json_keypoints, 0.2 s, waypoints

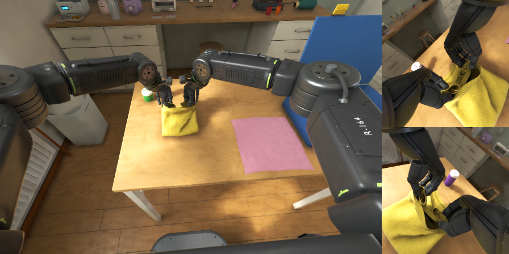R 605 -36 84, -33 7 -94, 91 30 -29, 3, tips 15 34 103, 19 50 105, 3 49 105, -11 44 102, -24 46 92. L 602 51 83, -32 -8 -94, -91 30 29, 0, tips 14 -36 103, 19 -49 106, 3 -47 105, -10 -43 102, -23 -44 92. Base. Camera 131 -6 538, 62 -5 -79, -8 -100 0
{"right": {"points": [644.0, -44.6, 196.9, 594.6, -39.3, 87.1, 615.1, -32.4, 80.5], "thumb": [14.7, 34.5, 102.8], "index": [18.8, 50.2, 105.5], "middle": [3.3, 49.1, 104.8], "ring": [-10.8, 43.6, 101.9], "little": [-23.7, 45.7, 92.1]}, "left": {"points": [641.2, 61.4, 196.5, 593.2, 54.4, 86.3, 611.4, 48.4, 80.5], "thumb": [14.3, -36.3, 102.8], "index": [18.8, -49.4, 105.6], "middle": [3.5, -46.9, 104.7], "ring": [-10.3, -43.1, 101.9], "little": [-23.3, -44.4, 91.9]}, "base": [0.0, 0.0, 0.000]}

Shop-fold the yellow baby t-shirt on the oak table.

{"right": {"points": [654.4, -44.4, 177.2, 605.4, -39.0, 67.3, 623.6, -33.1, 61.3], "thumb": [14.7, 50.2, 95.2], "index": [17.3, 37.8, 100.8], "middle": [3.7, 43.7, 102.3], "ring": [-10.8, 44.3, 101.9], "little": [-23.6, 45.7, 92.1]}, "left": {"points": [652.0, 61.2, 176.4, 602.9, 54.9, 66.6, 621.1, 49.1, 60.6], "thumb": [14.8, -52.5, 95.2], "index": [17.2, -36.4, 100.4], "middle": [3.8, -42.1, 102.5], "ring": [-10.3, -43.5, 101.9], "little": [-23.2, -44.7, 91.9]}}
